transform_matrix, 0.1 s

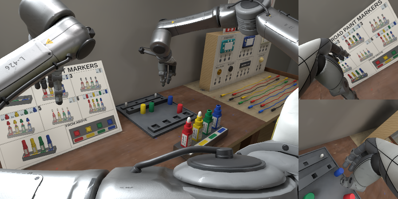R 765 -298 143, -1 -1 -100, 44 -90 1, 22, tips 15 31 134, 26 70 135, 7 70 136, -11 44 71. L 635 228 274, 0 0 -100, -100 0 0, 104, tips 9 10 133, 25 -112 135, 7 -113 135, -11 -113 131. Base. Camera 41 371 530, 70 -56 -44, -61 -79 3
right matrix: 0.898 0.440 -0.007 0.765 0.440 -0.898 -0.010 -0.298 -0.011 0.006 -1.000 0.143; gripper: 0.022; thumb: 0.015 0.031 0.134; index: 0.026 0.070 0.135; middle: 0.007 0.070 0.136; ring: -0.011 0.044 0.071
left matrix: 0.000 -1.000 -0.001 0.635 -1.000 0.000 0.000 0.228 0.000 0.001 -1.000 0.274; gripper: 0.104; thumb: 0.009 0.010 0.133; index: 0.025 -0.112 0.135; middle: 0.007 -0.113 0.135; ring: -0.011 -0.113 0.131
base: 0.000 0.000 0.000

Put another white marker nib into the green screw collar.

right matrix: 0.828 0.561 0.007 0.815 0.561 -0.828 0.000 -0.314 0.006 0.004 -1.000 0.124; thumb: 0.016 0.031 0.134; ring: -0.011 0.044 0.070
